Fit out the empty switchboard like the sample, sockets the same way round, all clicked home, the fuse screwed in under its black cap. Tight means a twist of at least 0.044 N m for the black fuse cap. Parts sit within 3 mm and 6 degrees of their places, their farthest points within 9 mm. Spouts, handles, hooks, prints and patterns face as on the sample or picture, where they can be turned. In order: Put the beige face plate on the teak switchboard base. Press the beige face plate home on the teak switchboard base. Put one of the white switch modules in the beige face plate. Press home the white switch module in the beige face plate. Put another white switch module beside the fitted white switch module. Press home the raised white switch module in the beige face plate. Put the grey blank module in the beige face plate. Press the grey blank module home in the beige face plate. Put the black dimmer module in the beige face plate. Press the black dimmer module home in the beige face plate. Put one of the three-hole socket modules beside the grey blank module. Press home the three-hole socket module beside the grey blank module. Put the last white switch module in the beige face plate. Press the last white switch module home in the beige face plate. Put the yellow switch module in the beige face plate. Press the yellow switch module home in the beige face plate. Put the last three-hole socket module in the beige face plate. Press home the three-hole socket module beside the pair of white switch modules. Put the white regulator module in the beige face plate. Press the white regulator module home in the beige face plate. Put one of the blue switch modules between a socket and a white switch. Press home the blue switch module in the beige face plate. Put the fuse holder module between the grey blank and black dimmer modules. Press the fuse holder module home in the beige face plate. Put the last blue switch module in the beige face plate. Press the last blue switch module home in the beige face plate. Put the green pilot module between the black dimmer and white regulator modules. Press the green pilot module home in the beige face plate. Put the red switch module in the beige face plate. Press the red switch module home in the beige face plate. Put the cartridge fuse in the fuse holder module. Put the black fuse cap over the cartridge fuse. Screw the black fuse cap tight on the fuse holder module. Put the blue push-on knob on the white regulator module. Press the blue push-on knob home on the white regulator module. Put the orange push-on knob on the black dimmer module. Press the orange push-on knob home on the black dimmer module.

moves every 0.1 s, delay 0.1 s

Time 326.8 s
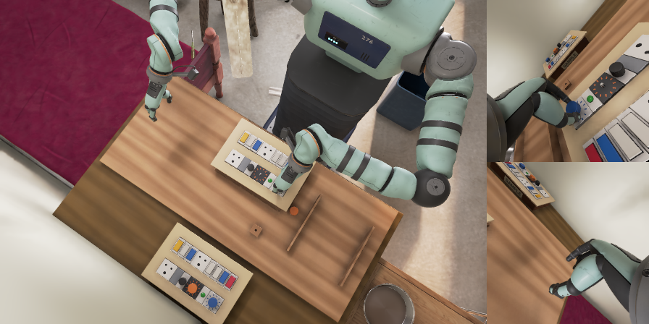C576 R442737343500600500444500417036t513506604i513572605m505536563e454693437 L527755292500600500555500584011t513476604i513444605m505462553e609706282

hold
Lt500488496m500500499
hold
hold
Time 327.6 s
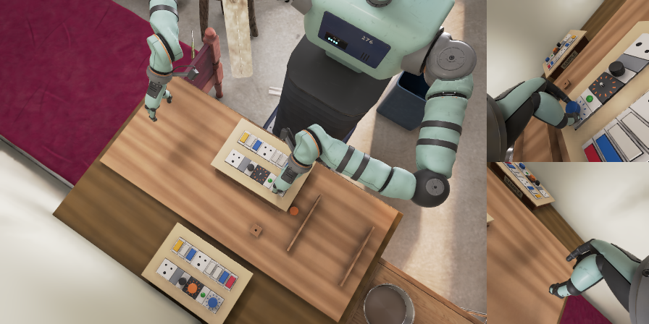C576 R442737343500600500444500417036t513506604i513572605m505536563e454693437 L527756292500600500555500584010t512476604i513444605m505462552e609707282

L502500501
L502501501t501491498i502510498
L502501501t500497499i500504499
L502501501t500501500i499500500
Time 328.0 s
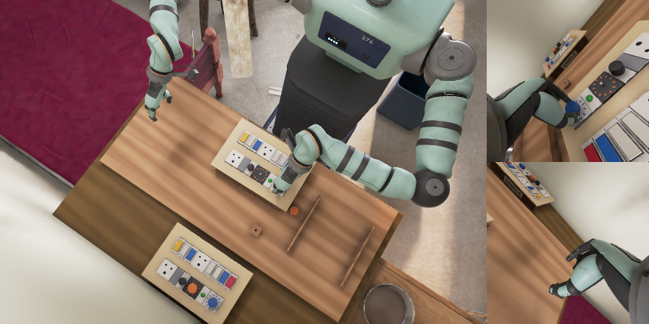C576 R442737343500600500444500417036t513506604i513572605m505536563e454693437 L527756292500600500555500584011t512476604i513443605m505462552e609707282

Lt500502500i500499500
Lt500502500i500499500
Lt500503500i500499500
Lt500506500i500496499m500500502
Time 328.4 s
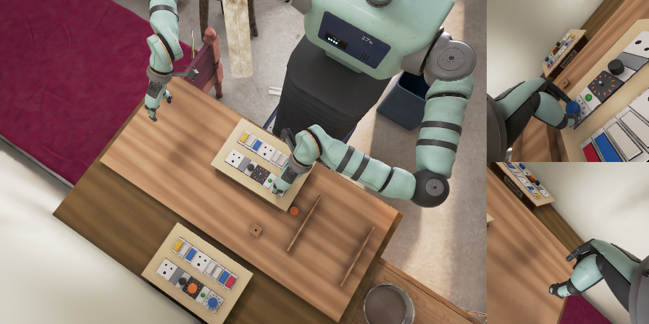C576 R442737343500600500444500417036t513506604i513572605m505536563e454693437 L527757292500600500555500584014t512478604i512440605m505462552e609707282

Lt500506501i500495500m500501505
L501498500i501496500m500502506
L501493499i501499500m500501506
L501488498t500496500i500503500m500500506
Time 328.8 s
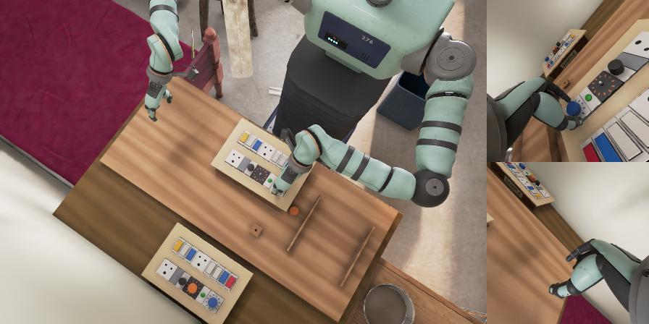C576 R442737343500600500444500417036t513506604i513572605m505536563e454693437 L527756292500600500555500584022t512484605i513436605m505464558e609707282

L501490499t501493500i500504500m500499504
L501494500i500504501
Lt500495500i500504500
Lt500495500i500505500
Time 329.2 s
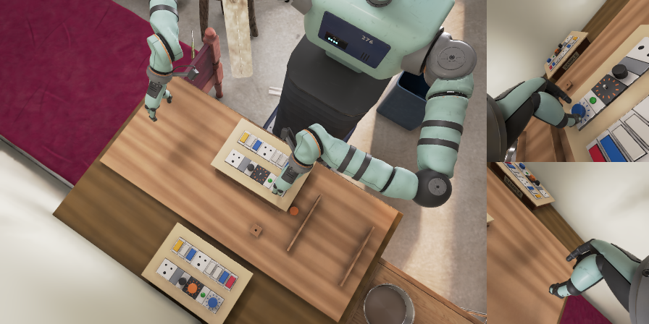C576 R442737343500600500444500417036t513506604i513572605m505536563e454693437 L527753292500600500555500584014t513478605i513440606m505463562e609705281

Lt500496500i500506500
Lt500495500i500505500
Lt500495500i500506500
Lt500495500i501506500
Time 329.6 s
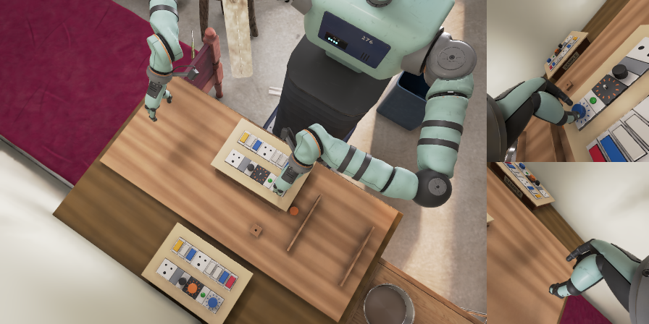C576 R442737343500600500444500417036t513506604i513572605m505536563e454693437 L527753292500600500555500584006t513473605i513446606m505463563e609705281

Lt500495500i501506500
Lt500495500i501506500
Lt500495500i501506500
Lt500495499i501506499
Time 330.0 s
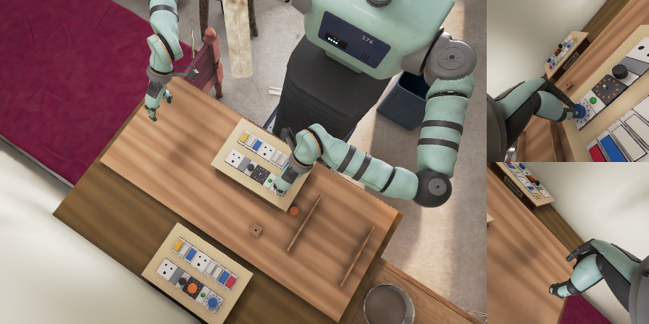C576 R442737343500600500444500417036t513506604i513572605m505536563e454693437 L527753292500600500555500584000t513467605i514453606m505463563e609705281

L501500500t500495498i500506498m500500499
L501502500t500490496i501510496m500500497
L502504501t500495498i500505498
L502506501m500500497
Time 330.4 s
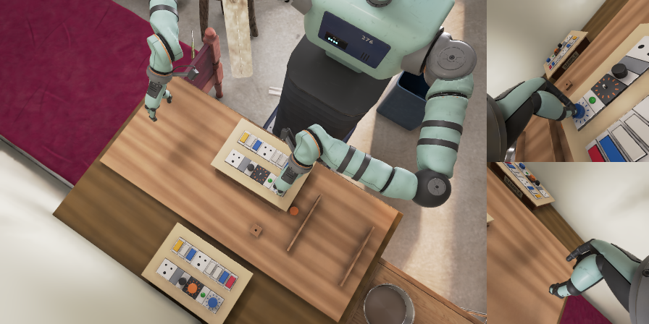C576 R442737343500600500444500417036t513506604i513572605m505536563e454693437 L527754292500600500555500584000t512464604i514456605m505463561e609706282

L502510501t501491497i501509497m500500497
L502513500t502486495i503514494
L502513500m500500497
hold
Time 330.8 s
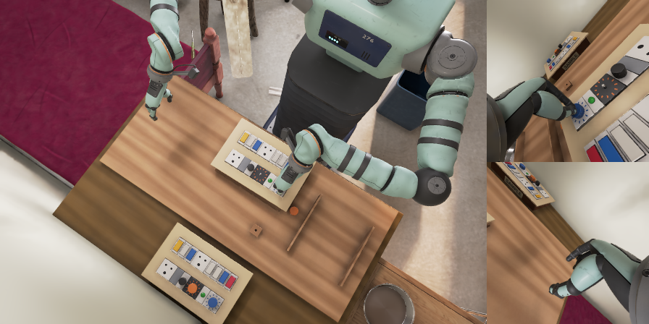C576 R442736344500600500444500417036t513506604i513572605m505536563e454693437 L527754292499600499555502584000t512463604i514456606m505463557e609707282

Lm500500498
Lm500500498
L502510500m500500498
L503500499500500500500t501495498i501506497m500500501
L506490496t501511500i500491500m500500505
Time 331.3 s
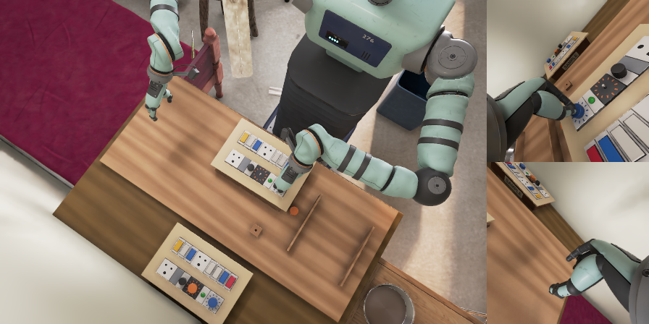C576 R442737343500600500444500417036t513506604i513572605m505536563e454693437 L527754292499600499555501584000t512463604i514456605m505463554e609707282

L512488486t500521500i499481500
L519493476500501500500t500521500i499481500m500500503
L524505471t500514500i499487500m500500502
L524516469501500499500m500500503
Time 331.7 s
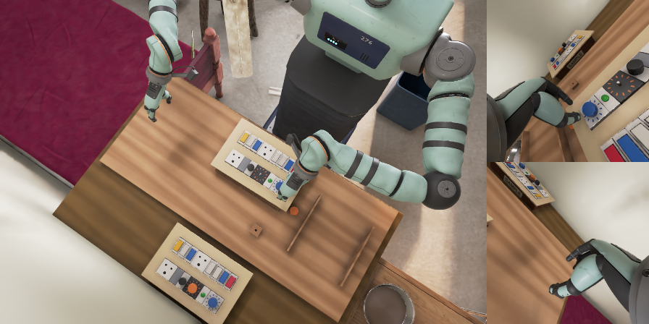C576 R441737343500600500444500417036t513506604i513572605m505536563e454693437 L531752285499600499556501583015t513480604i513441605m505463559e616705280

L517523476m500500503
L509525487
L505520495e504509502
L502512500
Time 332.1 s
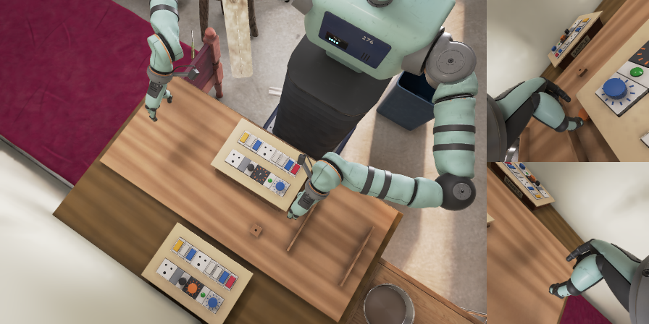C576 R442736343500600500444500417036t513506604i513572605m505536563e454693437 L538761275500600500556500583024t513486604i513436605m505463562e625710280

L501505501
hold
hold
hold
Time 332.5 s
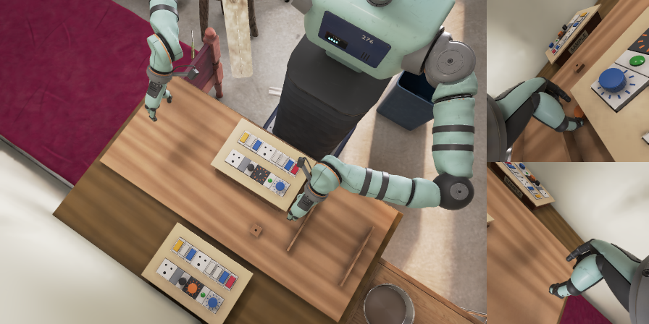C576 R442736343500600500444500417036t513506604i513572605m505536563e454693437 L539765275500600500556500583024t513486604i513436605m505463562e625711281

hold
L502502501
L502506502
L502509502
L502509501t500497500i500503500
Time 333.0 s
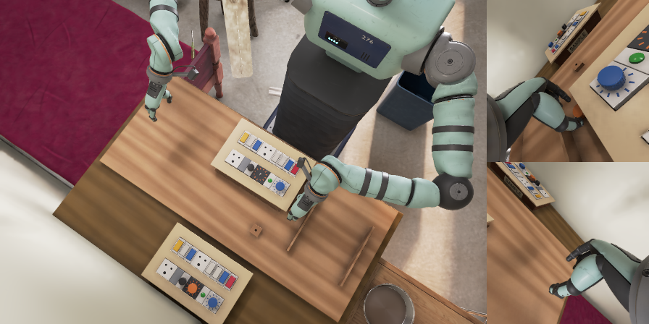C576 R442737343500600500444500417036t513506604i513572605m505536563e454693437 L539767275500600500556500583024t513486604i513436605m505463562e625712281

L501507501t500495500i500505500
L501504501t500495500i500505500
L501502501t500496500i500505500
L501501500t500496500i500505500
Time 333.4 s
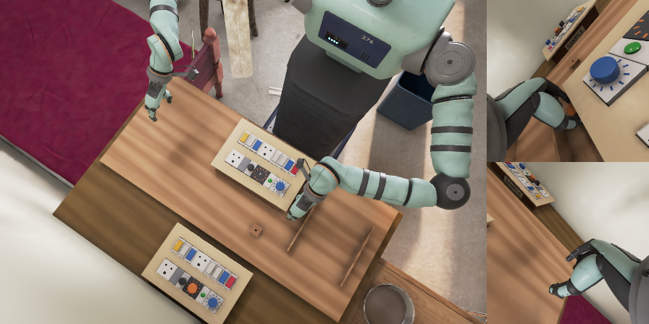C576 R442737343500600500444500417036t513506604i513572605m505536563e454693437 L539770275500600500556500583018t513482604i513440605m505463562e625714281

Li500505500
Lt500497500i500505500
Li500503499
Lt500493499i501507498m500500498
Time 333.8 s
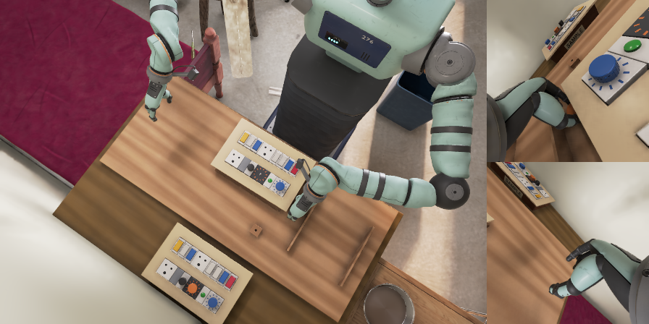C576 R442737343500600500444500417036t513506604i513572605m505536563e454693437 L539771275500600500556500583013t513480605i513444606m505463562e625715281

Lt501488497i502512496m500500497
L502497501t501487496
L502492501t501486496i502513496m500500497
L501485501
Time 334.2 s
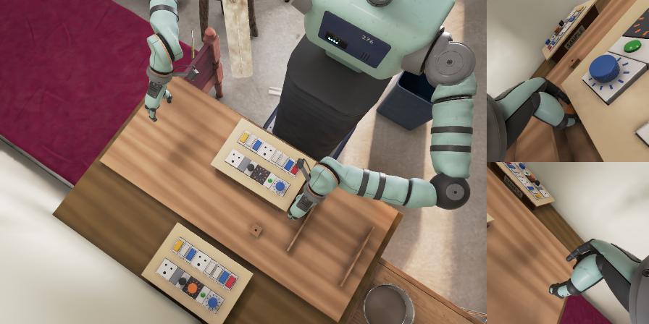C576 R442737343500600500444500417036t513506604i513572605m505536563e454693437 L539770275500600500556500583011t513478604i513445605m506463560e625715281

L499473502m500500497
L496462505
L491457510
L485458516m500500498
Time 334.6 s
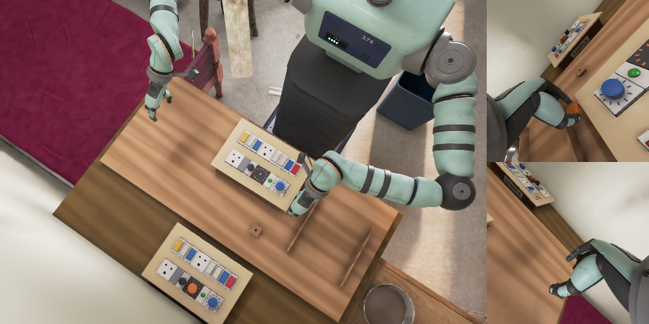C576 R442737343500600500444500417036t513506604i513572605m505536563e454693437 L537758277500600500556500583011t513478604i513445605m506463556e625709280

L477465524
L470476530
L467487533m500500498
L467496533
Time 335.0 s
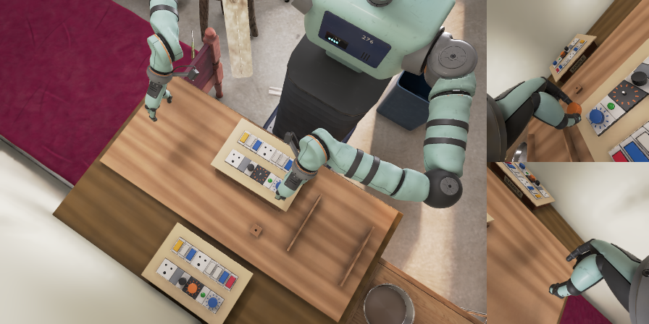C576 R442737343500600500444500417036t513506604i513572605m505536563e454693437 L526745288500600500556500583011t513478604i513445605m506463555e612701281

L472503529
L479509523
L487515515
L493517509
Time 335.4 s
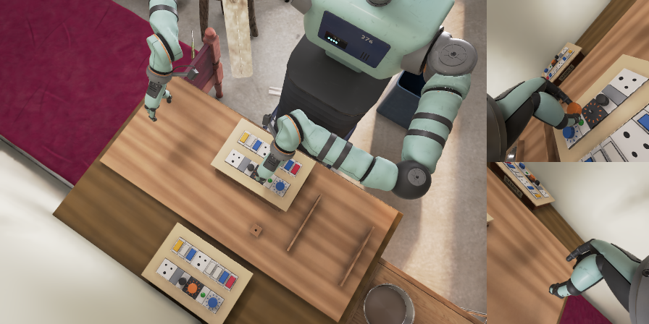C576 R442737343500600500444500417036t513506604i513572605m505536563e454693437 L514748299500600500556500583011t513478604i513445605m506463553e596701285

L498514504
L501508502
L501503500
L501500500
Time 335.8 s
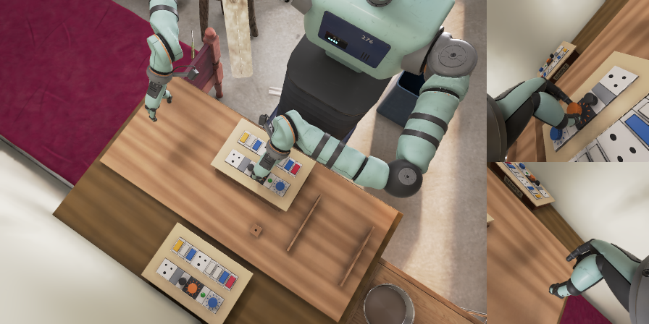C576 R442737343500600500444500417036t513506604i513572605m505536563e454693437 L512753301500600500556500583011t513478604i513445605m506463553e593705287

hold
hold
L502500500
L501501500
L501502501
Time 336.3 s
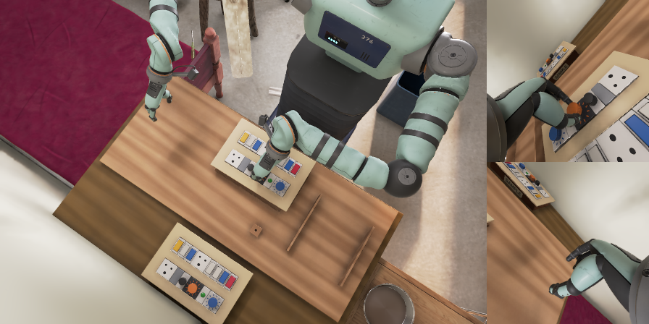C576 R442737343500600500444500417036t513506604i513572605m505536563e454693437 L512754301500600500556500583011t513478604i513445605m506463553e593705287

L501503501
hold
hold
hold
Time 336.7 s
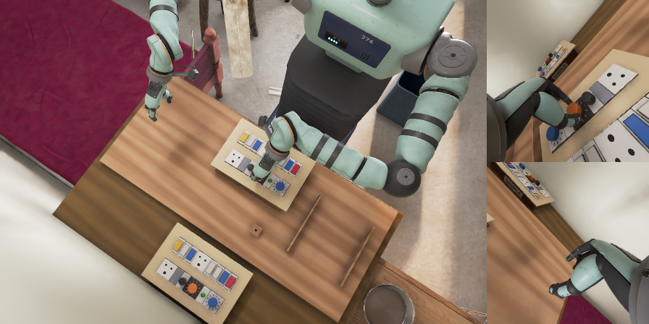C576 R442737343500600500444500417036t513506604i513572605m505536563e454693437 L512755301500600500556500583011t513478604i513445605m506463553e593706287

L502500501
L502501501t501490498i501510498m500499500
L502501501t500497499i500503499m500499500
Lt500501500i500500499m500501500
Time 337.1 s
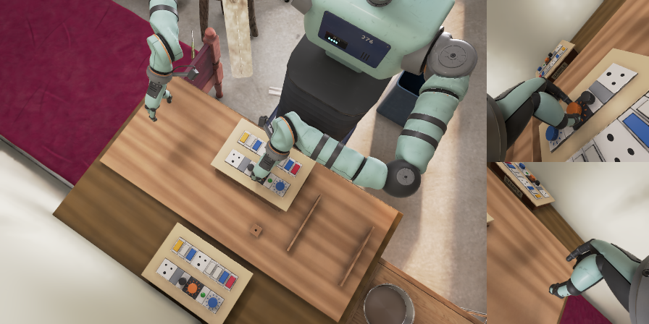C576 R442737343500600500444500417036t513506604i513572605m505536563e454693437 L512756301500600500556500583011t513478604i513445605m506463553e593707287

Lt500502500i500499500m500501500
L501499500t500502500i500499500
Lt500503500i500498500
Lt500505500i500495500m500500501
